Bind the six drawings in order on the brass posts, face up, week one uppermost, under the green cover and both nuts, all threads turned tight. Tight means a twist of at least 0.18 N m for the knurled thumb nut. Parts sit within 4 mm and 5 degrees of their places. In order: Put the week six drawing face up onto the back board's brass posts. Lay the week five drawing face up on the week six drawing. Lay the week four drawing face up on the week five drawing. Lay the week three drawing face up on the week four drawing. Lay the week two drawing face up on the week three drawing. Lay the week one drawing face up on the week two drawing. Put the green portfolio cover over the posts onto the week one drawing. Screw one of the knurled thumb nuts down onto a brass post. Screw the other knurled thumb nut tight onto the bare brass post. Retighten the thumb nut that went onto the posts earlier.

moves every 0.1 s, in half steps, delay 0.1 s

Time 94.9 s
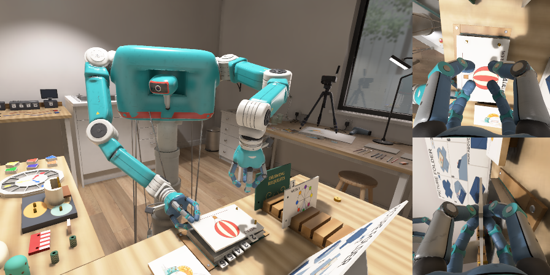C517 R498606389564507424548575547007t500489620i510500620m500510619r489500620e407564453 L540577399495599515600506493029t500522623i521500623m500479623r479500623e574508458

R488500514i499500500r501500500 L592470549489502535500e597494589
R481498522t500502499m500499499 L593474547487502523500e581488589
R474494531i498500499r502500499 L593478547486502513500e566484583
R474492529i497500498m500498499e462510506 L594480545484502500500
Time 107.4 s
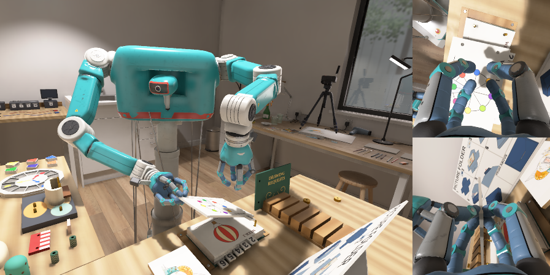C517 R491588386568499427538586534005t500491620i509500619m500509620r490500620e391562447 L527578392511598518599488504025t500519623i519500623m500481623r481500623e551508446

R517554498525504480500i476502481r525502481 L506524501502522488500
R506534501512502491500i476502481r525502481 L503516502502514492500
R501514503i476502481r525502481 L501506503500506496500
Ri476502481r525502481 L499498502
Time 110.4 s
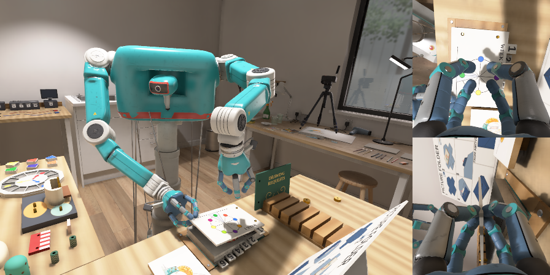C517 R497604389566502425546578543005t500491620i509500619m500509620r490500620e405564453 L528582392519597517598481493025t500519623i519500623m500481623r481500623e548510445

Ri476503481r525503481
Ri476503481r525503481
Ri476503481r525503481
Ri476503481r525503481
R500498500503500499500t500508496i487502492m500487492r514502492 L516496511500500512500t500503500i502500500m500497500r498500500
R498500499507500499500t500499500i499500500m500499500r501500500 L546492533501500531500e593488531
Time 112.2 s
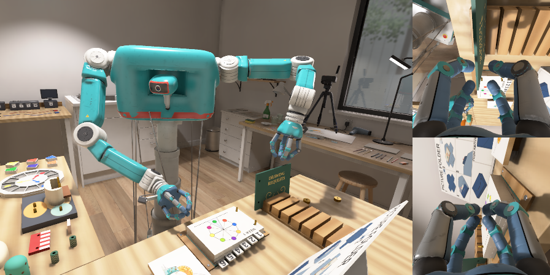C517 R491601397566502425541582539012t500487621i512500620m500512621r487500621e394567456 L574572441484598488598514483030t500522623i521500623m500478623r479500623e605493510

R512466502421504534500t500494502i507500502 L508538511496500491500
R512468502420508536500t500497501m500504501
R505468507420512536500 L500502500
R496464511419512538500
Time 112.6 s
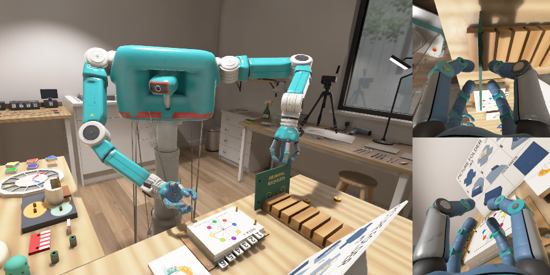C517 R493593397567476429520597486028t500479623i520500623m500520623r479500623e401565454 L577578445493598483598504482030t500522623i521500623m500478623r479500623e605493514

R489462515419514538500
R482462515419514535500
R477460517420514533500
R473458519419516530500
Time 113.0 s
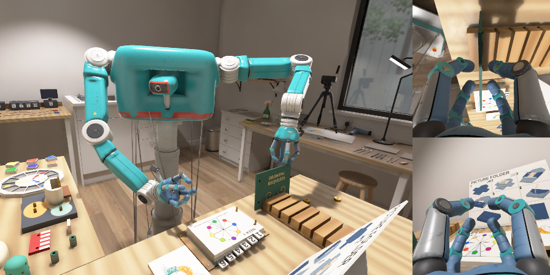C517 R491585401569454445491571430030t500479623i521500623m500522623r479500623e403564452 L577578445493598483598504482030t500522623i521500623m500478623r479500623e605493514

R472458521418516523500
R471460523420516520500
R472464521429514516500
R477470517442512509500
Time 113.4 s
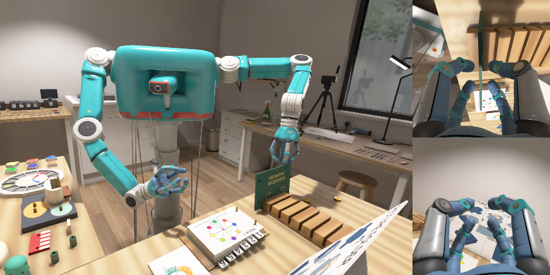C517 R485577406574440469472515405030t500479623i521500623m500522623r479500623e397561447 L577578445493598483598504482030t500522623i521500623m500478623r479500623e605493514

R484480512463508505500
R493488505483502502500
R498494503496500500500
R499498502
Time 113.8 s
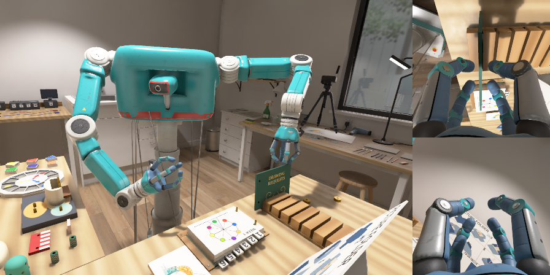C517 R481572409575436483466485407030t500479623i521500623m500522623r479500623e394559444 L577578445493598483598504482030t500522623i521500623m500478623r479500623e605493514

hold
L499502502t500498500i497500499m500503499r504500499
L498510499t500494498i491500496m500509496r509500496
L497520496t500496500i496500500m500505500r504500500
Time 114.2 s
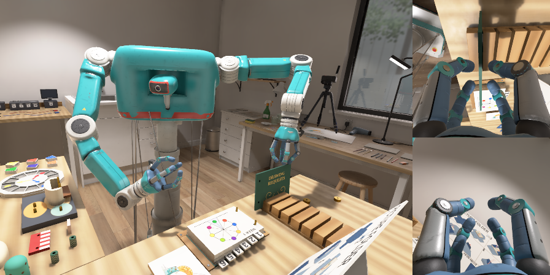C517 R481572409575436483466485407030t500479623i521500623m500522623r479500623e394559444 L577579445493598483598504482028t500521623i520500623m500479623r480500623e605494513

L496530495t500499500i499500500m500501500r501500500
L495530497t500494498i492500497m500508497r508500497
L497522498t500499501i500500501m500500501r500500501
L498510499t500497501i498500501m500502501r502500501
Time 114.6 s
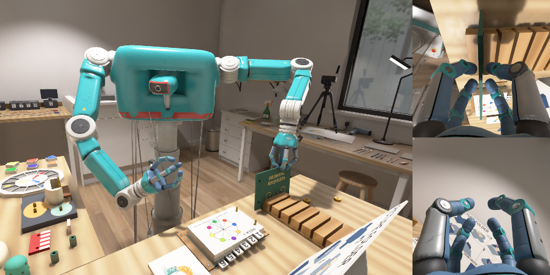C517 R481572409575436483466485407030t500479623i521500623m500522623r479500623e394559444 L576585444493598483598504482016t500516622i514500621m500486621r486500621e605498511

Lt500499501i500500502m500500502r500500502
Lt500496501i497500501m500503501r503500501
Lt500495500i496500500m500504500r504500500
Li496500500m500504500r505500500
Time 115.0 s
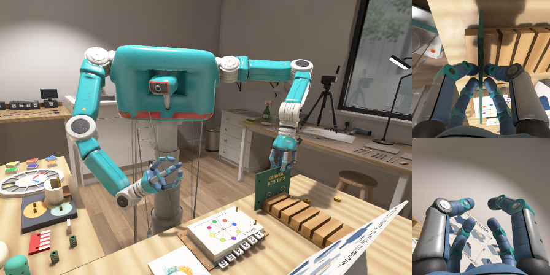C517 R481572409575436483466485407030t500479623i521500623m500522623r479500623e394559444 L576586444493598483598504482013t500513623i513500623m500487623r487500623e605499510

Lt500495500i495500500m500505500r505500500
Lt500496498i494500497m500506497r506500497
Lt500488493i482500489m500518489r518500489
Lt500481486i473500479m500527479r527500479
Lt500480485i472500477m500528477r528500477
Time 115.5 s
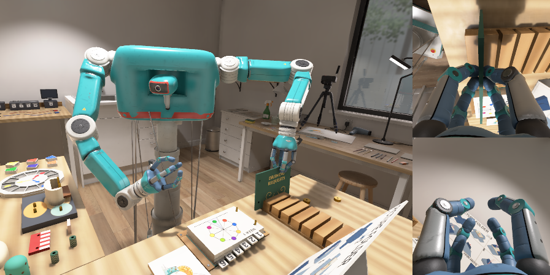C517 R481572409575436483466485407030t500479623i521500623m500522623r479500623e394559444 L576586444493598483598504482006t500509623i510500622m500490622r491500623e605499510

Lt500481487i473500479m500527479
Lt500482487
L499484502r527500479
L498460503
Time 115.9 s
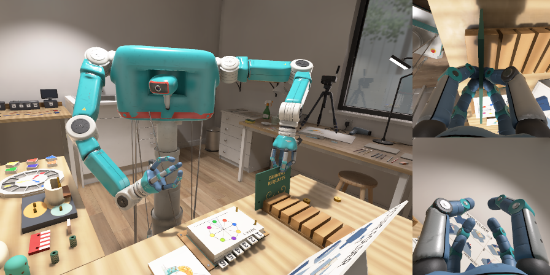C517 R481572409575436483466485407030t500479623i521500623m500522623r479500623e394559444 L576585444493598483598504482004t500508622i509500622m500491622r491500622e605498511

L496432507
L493406508
L479404493503490502500
L455422466510474510500
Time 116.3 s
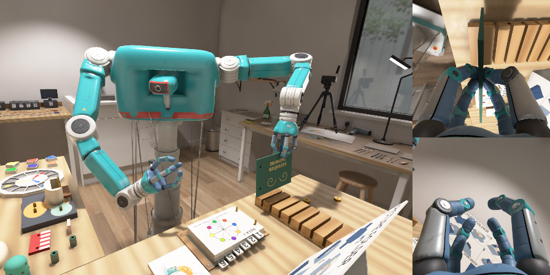C517 R481572409575436483466485407030t500479623i521500623m500522623r479500623e394559444 L574568444493598484599504486004t500508622i509500622m500491622r491500622e605490514

L438442443517460519500
L432452432521452523500e484516413
L430456433521450523500e477514409
L428458432521450523500
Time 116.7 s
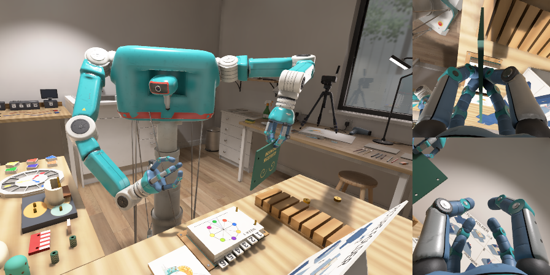C517 R482573408575436483466485407030t500479623i521500623m500522623r479500623e394559444 L561558432483598493597518516004t500508622i509500622m500491622r491500622e603492502

L428462432521450523500
L429468430523450524500
L427472430522452526500
L424476430521452528500
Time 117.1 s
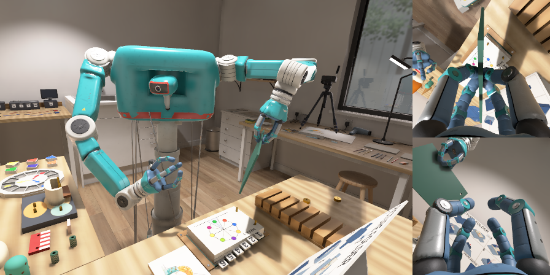C517 R481573408575436483466485407030t500479623i521500623m500522623r479500623e394559444 L543550415464593501576529559004t500508622i509500622m500491622r491500622e594497479

L423482432520452530500
L425488433519454531500
L428494437519456531500e457524451
L429498442519460531500e459524459
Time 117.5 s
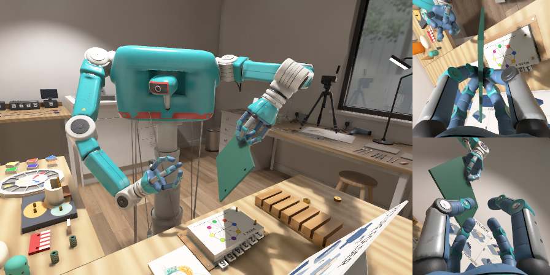C517 R481572408575436483466485407030t500479623i521500623m500522623r479500623e394559444 L526548399443582499542531585004t500508622i509500622m500491622r491500622e584503466

L438504456516470525500
L448510473511480518500
L466510488507488513500
L486504497t500483488i473499479m500527478r527499478
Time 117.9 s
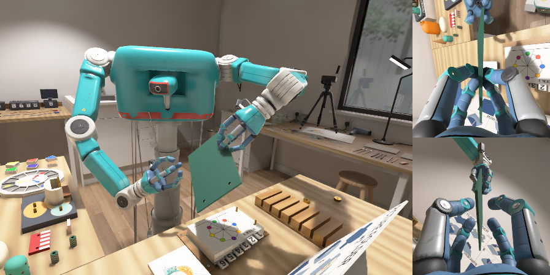C517 R481572408575436483466485407030t500479623i521500623m500522623r479500623e394559444 L514550391431573496522527594004t500508622i509500622m500491622r491500622e578508461

hold
L501496503498500499500
hold
hold
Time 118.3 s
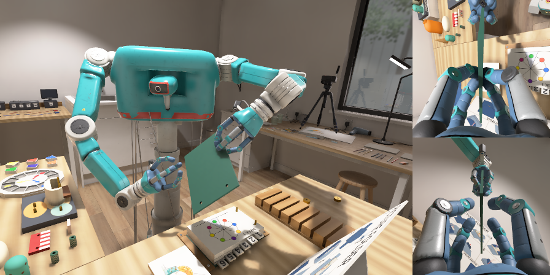C517 R481572408575436483466485407030t500479623i521500623m500522623r479500623e394559444 L514550391431572495522527594004t500508622i509500622m500491622r491500622e578508461

hold
R506490501t500501499i499500499m500499499
R513482501t500501500i499500500m500499500r501500501
R521476500r501500500
R527474497t500504500i497500500m500497500r503500500
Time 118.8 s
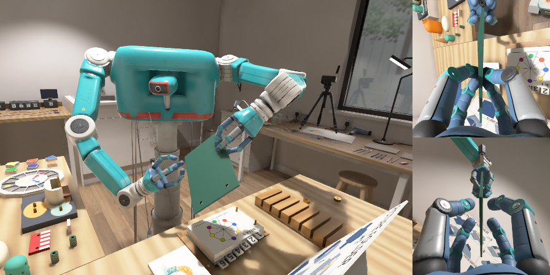C517 R484570408575436483466485407028t500479623i520500623m500521623r479500623e394558443 L514550391431573495522527594004t500508622i509500622m500491622r491500622e578508461

R528472495t500503499i495500498m500495498r505500498
R526472494t500511495i484500493m500484493r516500493
R520478497t500502499i497500499m500497499r503500499
R513486501t500509496i488500494m500488494r512500494
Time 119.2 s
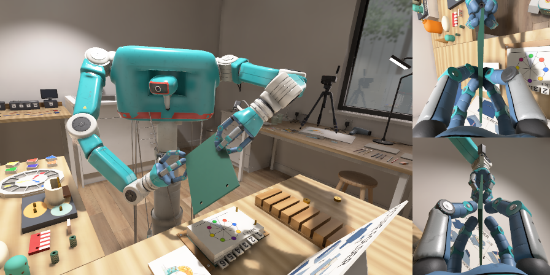C517 R490565407575436483466485407011t500487620i511500620m500511619r488500620e397556441 L514550391431572495522527594004t500508622i509500622m500491622r491500622e578508461

R506492501t500513493i482500489m500482489r518500489
Rr519500488
Rt500510494i485500491m500485491r516500491
Rt500514491i479500485m500479486r522500485 Lt500483489i473499479r528499478
Rt500509495i485500491m500485491r516500491
Rm500486491r515500491 Li473499479r528499478
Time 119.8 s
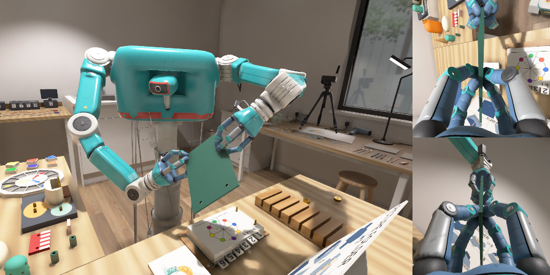C517 R491564407575436483466485407006t500490620i509500619m500509619r490500619e397556441 L514550391431572495522527594004t500508622i509500622m500491622r491500622e578508461

Li473499479r528499477
Li473499479r528499477
Li473499479r528499477
Li473499479r528499477
Li473499479r528499477
Li473499479r528499477
Lt500491495i485499491m500515490r516499490
Lt500501500i499500500m500501500r501500500
Lt500501500i501500500m500499500r499500500
Rt500510494i484500489m500484490r517500489 Lt500502500i503500500m500497500r497500500
Rt500512492i481500486m500481487r520500486 Lt500503499i503500499m500497499r497500499
Rt500511493i482501488m500483489r518501488 Lt500508500i508500500m500492500r492500500
Rt500509495i485501490m500486491r516501490 Lt500510500i510500500m500491500r490500500
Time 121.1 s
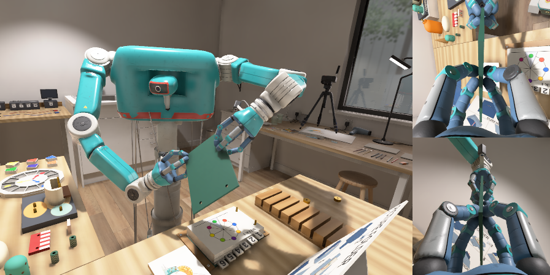C517 R491564407575436483466485407006t500490620i509500619m500509619r490500619e397556441 L514550391431572495522527594013t500513622i513500622m500486622r487500622e578508461

R501496503i485501490r516501490 Lt500509501i507500501m500493501r491500501
Ri485501490r516501490 Lt500504501r495500501
Lt500500501r499500501
R499496502500500500500t500511493i482501488m500483488r519501487 L503492502
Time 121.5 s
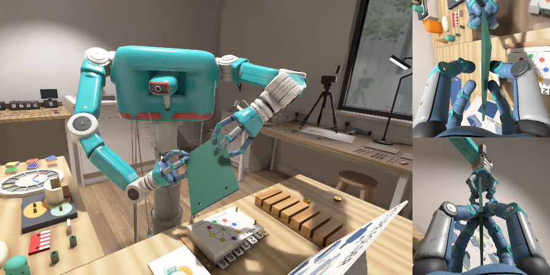C517 R491564407575436483466485407006t500490620i509500619m500509619r490500619e397556441 L514550391431572495522527594028t500521623i520500623m500480623r479500623e578508461

Rt500513491i480501485m500480486r521501485 L510486503r501500500
Rt500515490i477501482m500477483r524501482 L521474503
Ri477501482r524501482 L532462504
R487498499505498498500i477501482r524501482e490494494 L534464505499504497500m500500501r501500500
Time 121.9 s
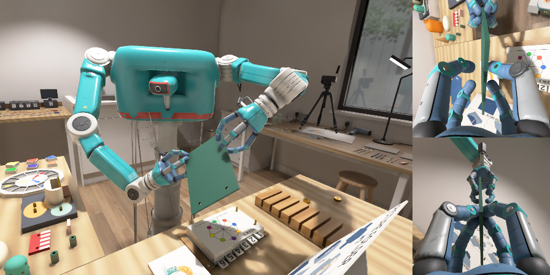C517 R491564407575436483466485407005t500491620i509500619m500509619r490500619e397556441 L519545392431572495522527594027t500520623i520500623m500480623r479500623e580506462

R463500496516496500500i477501482r524501482 L528478504496510491500
R443490484531496501500i477501483r524501482 L517496503493520484500m500501500
R427472471550496500500 L508512502490528476500
R428462464563494498500i477501482r524501481 L501524503490534474500
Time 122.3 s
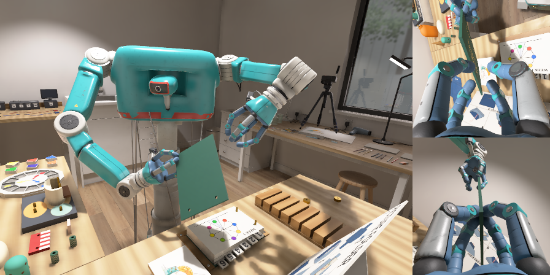C517 R482563404576441473468503405005t500491620i509500619m500509619r490500619e388555440 L523544392438578500535528589027t500520623i520500623m500480624r480500623e579503461

R441464467567494494500i477501482r524501482 L496530503490536474500
R461476471570494489500 L495534502491536475500
R482496474572492483500 L495536502491538475500e465492473
R501510478572492478500i477501482r524501482 L497538501493540476500
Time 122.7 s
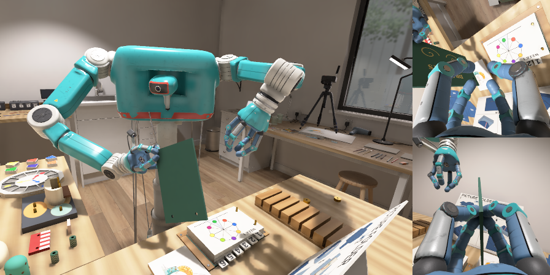C517 R470558395576459449474553419005t500491620i509500619m500509619r490500619e367551440 L523552392456589509563524574026t500520623i520500623m500480623r480500623e573502456

R512522482571492475500i477501482r524501482e509508505 L500540500493540476500
R522532485568492472500i477501482r524501482 L501542503493538476500
R531538485569494467500i477501482r524501482 L502542501495538476500
R537546486568496465500i477502482r524502482 L503544502498540476500
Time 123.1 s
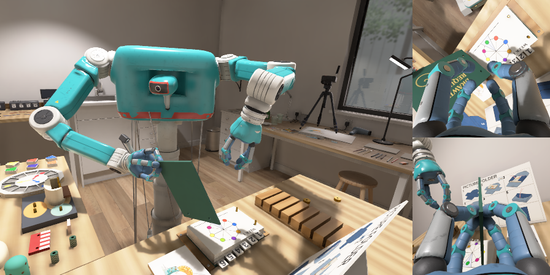C517 R475566390573479435496593465005t500491620i509500619m500509619r490500619e370554442 L524563392479597515588512547026t500520623i520500623m500480623r480500623e563503450

R543552489567498462500i477502482r524502482 L504544500498540476500
R544558490566500459500i477502482r524502482 L506544501499540477500
R544562490565502458500i477502482r524502481 L508544502501540478500
R542568491561504461500i477502482r524502481 L506540501500536479500
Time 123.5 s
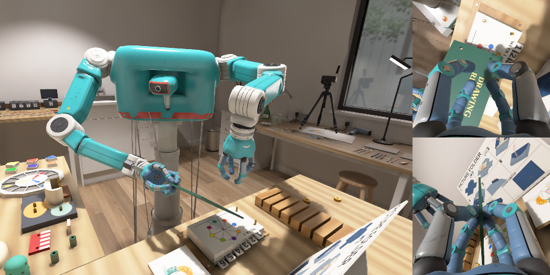C517 R485580387569493428525596515005t500491620i509500619m500509619r490500619e382560446 L526574392502598518598495517026t500520623i520500623m500480623r480500623e554506447

R536572493554504464500i477502482r524502481 L503536502501532482500
R528566495541504472500i477502482r524502481 L505530503502526485500
R515554497523504483500i477502482r524502481 L506524501502522488500
R506534501509502491500t500514491i477502482r524502482 L503516502502514492500
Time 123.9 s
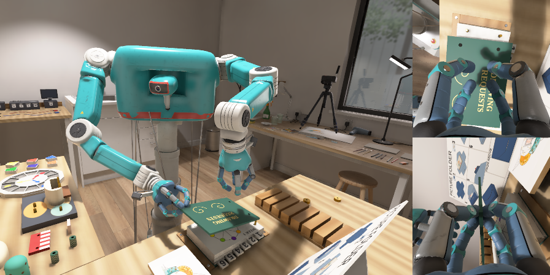C517 R491595385567502426544580541005t500491620i509500619m500509619r490500619e395563450 L528581392517597517598483496026t500520623i520500623m500480623r480500623e549509445

R502512501i477502482r524502482 L501506503502506497500
R499498502501500498500i477502482r524502481
Ri477502482r524502481
R499496502i477502482r524502481
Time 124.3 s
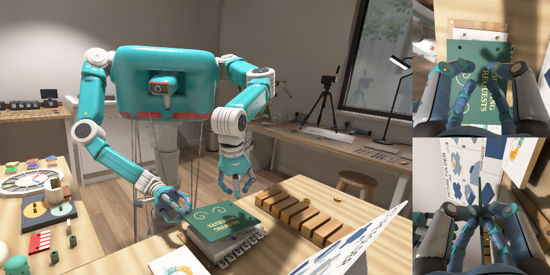C517 R491597385567502425546578543006t500490620i509500619m500509619r490500619e396563450 L528582392519597518598482493026t500520623i520500623m500480623r480500623e548510445

Ri477502482m499477482r524502481
R501496503500500500500i477502482r524502481
R504496505i477502482m499477482r524502481
R510498510501502498500i477502482m499477482r524502481
R515498518501504498500i477502482m499477482r524502481
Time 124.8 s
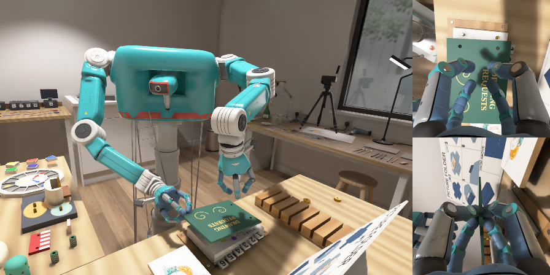C517 R492597386566502425546578543006t500490620i509500619m500509619r490500619e397564451 L528582392519597518598482493026t500520623i520500623m500480623r480500623e548510445

R520498522501504498500i477503482m499477482r524503481
R517504519i477503482m499477482r524503481
R511508513500502500500i477503482m499477482r524503482
R507508508i477503482m499477482r524503482
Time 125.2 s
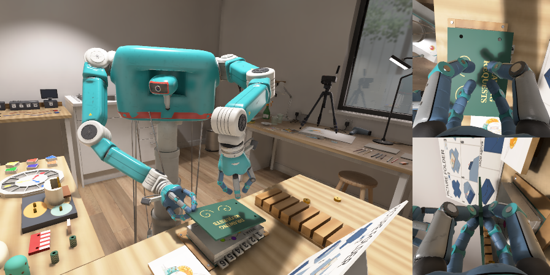C517 R496598389565502424547577542006t500490620i509500619m500509619r490500619e400565453 L528582392519597518598482493026t500520623i520500623m500480623r480500623e548510445

R504506505i477503482m499477482r524503482
R501500503i477503482m499477482r524503482
Ri477503482m499477482r524503482
Ri477503482m499477482r524503482
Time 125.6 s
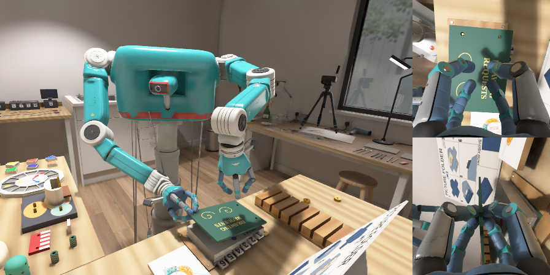C517 R497599390564502424547578542006t500490620i509500619m500509619r490500619e402565454 L528582392519597518598482493026t500520623i520500623m500480623r480500623e548510445

Ri477503482m499477482r524503482
Ri477503482m499477482r524503482
R499498502i477503482m499477482r524503481
R499500502i477503482m499477482r524503481
R501502503i477503482m499477482r524503481
R501506503i477503482m499477482r524503481
R499510502i477503482m499477482r524503481
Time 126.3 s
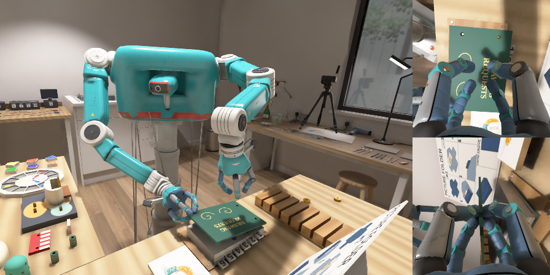C517 R497600390564502424547578542006t500490620i509500619m500509619r490500619e403565454 L528582392519597518598482493026t500520623i520500623m500480623r480500623e548510445

R499510502i477503482m499477482r524503481
R501510503i477503482m499477482r524503481
R501506503t500513491i477503482m499477482r524503481
R499502502i477503482m499476482r524503481
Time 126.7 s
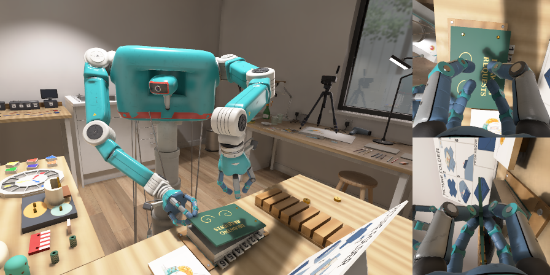C517 R497603390564502424547578542006t500490620i509500619m500509619r490500619e405565454 L528582392519597518598482493026t500520623i520500623m500480623r480500623e548510445

Ri477503482m499476481r524503481
Ri477503482m499476481r524503481
Ri477503482m499476481r524503481
Ri477503482m499476481r524503481
Ri477503482m499476481r524503481
Ri477503482m499476481r524503481
Ri477503482m499476481r524503481
R499498502i477503482m499476481r524503481
Ri477504482m499476481r524503481
Ri477504482m499476481r524503481
Ri477504482m499476481r524504481
Rt500507496i488502492m499487492r513502492
Rt500500501i499500500m500499500r501500500
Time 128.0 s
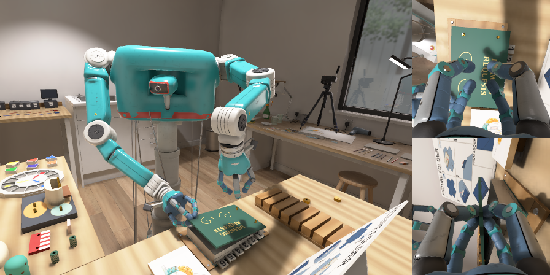C517 R497604390564502424547578542005t500490620i509500619m500509619r490500619e405565454 L528582392519597518598482493026t500520623i520500623m500480623r480500623e548510445

R498498503t500499500i501500500m500501500r499500500
hold
R493496508t500501499
R488496514i499500499
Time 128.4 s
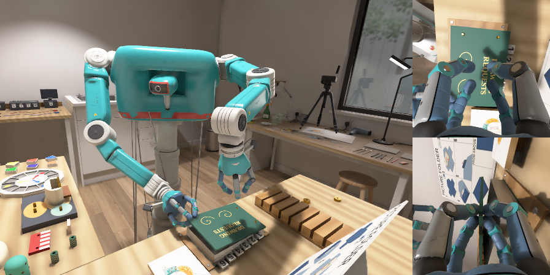C517 R496604390564502424547577542009t500489621i511500620m500511620r488500620e404565454 L528582392519597518598482493026t500520623i520500623m500480623r480500623e548510445

R482494520i498500499m500499499r502500499
R478494527t500502499m500498499
R478494527i497500499
R484494521t500499500i500500501m500500501r500500501
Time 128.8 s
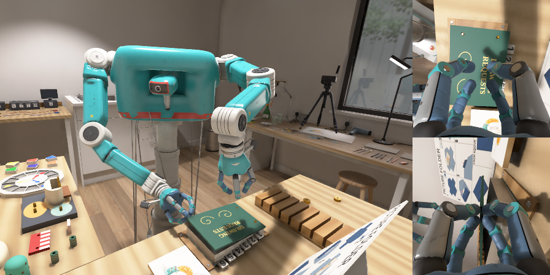C517 R492604395564502424547577542007t500490620i510500619m500510619r489500619e397568457 L528582392519597518598482493026t500520623i520500623m500480623r480500623e548510445

R490496513t500496502i504500502m500504502r497500502
Rt500494503i506500503m500505503r495500503
Ri506500503m500505503r495500503
Rt500496501i505500502m500504502r496500502
